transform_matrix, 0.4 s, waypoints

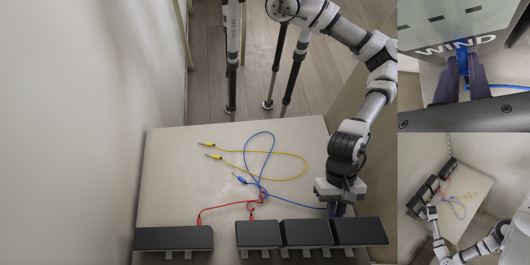R 855 48 51, 62 -2 -79, -3 -100 0, 13. Base. Camera 949 -243 782, -49 -10 -87, 4 99 -14
matrix: 0.786 -0.031 0.617 0.855 -0.025 -1.000 -0.018 0.048 0.617 -0.001 -0.787 0.051; gripper: 0.013
base: 0.000 0.000 0.000

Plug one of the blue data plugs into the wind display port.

matrix: 0.763 -0.032 0.645 0.855 -0.024 -0.999 -0.022 0.048 0.645 0.001 -0.764 0.050; gripper: 0.000
base: 0.001 0.000 0.000
